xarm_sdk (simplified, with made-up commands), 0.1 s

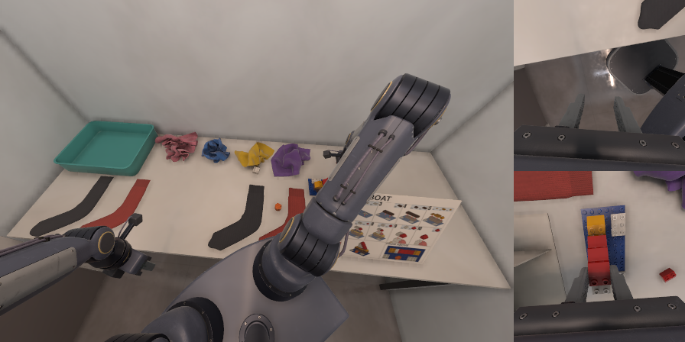R 218 -584 126, -1 -2 -100, 80 -60 0, 31. L 293 198 201, 0 0 -100, -80 -60 0, 44. Base. Head -33 55. Camera 33 -40 811, 49 -31 -82, -54 -84 0
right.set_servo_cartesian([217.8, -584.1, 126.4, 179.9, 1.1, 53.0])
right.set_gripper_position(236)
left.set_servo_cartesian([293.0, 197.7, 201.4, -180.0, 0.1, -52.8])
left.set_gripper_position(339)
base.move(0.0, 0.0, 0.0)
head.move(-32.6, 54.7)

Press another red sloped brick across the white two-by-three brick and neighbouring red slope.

right.set_servo_cartesian([218.6, -584.9, 126.5, 180.0, 1.1, 53.1])
right.set_gripper_position(337)
left.set_servo_cartesian([293.1, 197.8, 201.4, -179.9, 0.1, -52.8])
base.move(0.0, -0.1, 0.0)
head.move(-32.5, 54.7)
